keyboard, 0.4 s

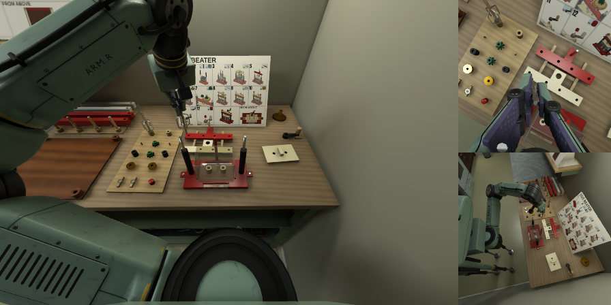R -145 242 400, -19 92 34, 88 0 47, 7. Base. Head 0 48. Camera 473, 0 74 67, 100 0 0

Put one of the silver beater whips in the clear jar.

> d40 r4 s43 e16 x7
